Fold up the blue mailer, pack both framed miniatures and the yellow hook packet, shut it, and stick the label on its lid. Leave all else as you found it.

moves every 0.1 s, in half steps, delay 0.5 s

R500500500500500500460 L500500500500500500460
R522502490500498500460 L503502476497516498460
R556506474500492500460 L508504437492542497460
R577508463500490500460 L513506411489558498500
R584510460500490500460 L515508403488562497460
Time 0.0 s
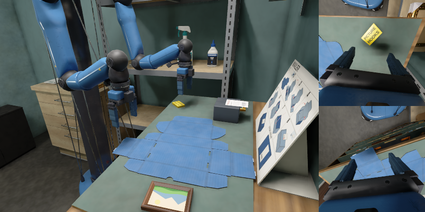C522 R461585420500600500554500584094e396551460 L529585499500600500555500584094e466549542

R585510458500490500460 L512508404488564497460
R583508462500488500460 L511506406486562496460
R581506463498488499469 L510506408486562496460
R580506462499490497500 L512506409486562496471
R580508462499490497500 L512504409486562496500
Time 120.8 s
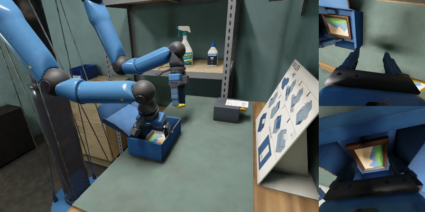C522 R491603410512594532407499538092e407540412 L515583446497595468542530585069e448546501

L500514500500500500495
R498490499 L500510500500500500495
R498476499 L500504500500500500495
R500470500 L500504500500500500495
R500468500 L500504500501500498495
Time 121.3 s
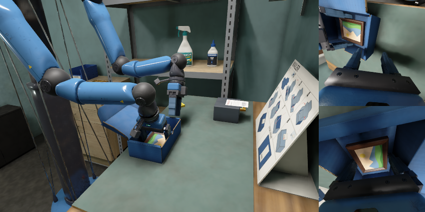C522 R491604410512594532407499538093e407540412 L510591437487590458536544582057e447546500

R501456498 L498504499501500498495
R501444498 L498506499503500499495
R501434498 L498506499503500499495
R501434498 L498506499500500500495
R501458498 L498504499500500500495
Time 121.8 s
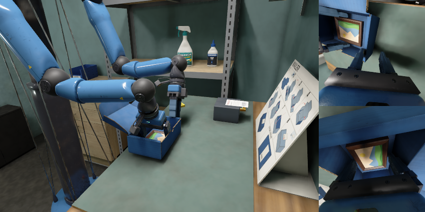C522 R491600411512594532407499538092e407540412 L510592437487589457536545582045e448545500

R500488500
hold
hold
hold
hold
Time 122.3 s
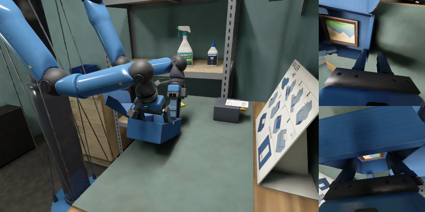C522 R491585410512594532407499538093e407540411 L510592437487589457536545582033e447546500

hold
hold
hold
hold
hold
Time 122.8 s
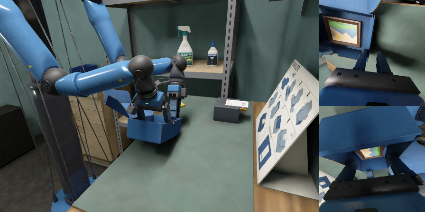C522 R491583410512594532407499538093e407540411 L510592437487589457536545582030e447546500

hold
hold
hold
hold
hold
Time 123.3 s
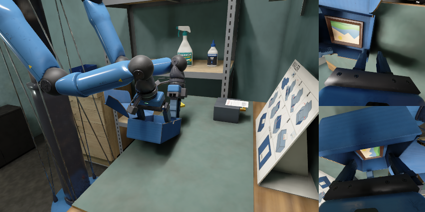C522 R491583410512594532407499538093e407540411 L510592437487589457536545582030e447546500

hold
hold
hold
hold
hold
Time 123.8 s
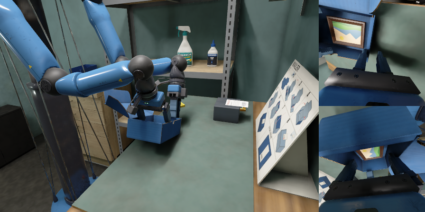C522 R491583410512594532407499538093e407540411 L510592437487589457536545582030e447546500

hold
hold
hold
hold
hold
